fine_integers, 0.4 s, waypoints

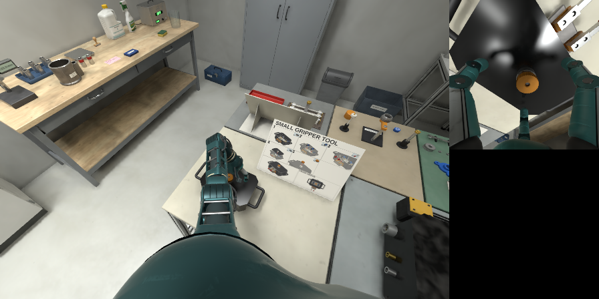R 542 -136 122, 1 4 -100, 42 91 4, 138, tips 0 -76 153, 68 39 153, -68 39 153. Base. Head -12 52. Camera 104 -15 913, 60 -13 -79, -21 -98 0
54152,-13564,12225,-6700,-30686,-634,13813,0,-7575,15268,6779,3914,15286,-6760,3903,15291,0,0,0,-2098,9069

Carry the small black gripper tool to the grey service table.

54597,-17620,14753,-5380,-31415,-4435,10875,0,-6567,15259,5169,2962,15270,-5140,3003,15231,-2,0,-6,-2126,9090
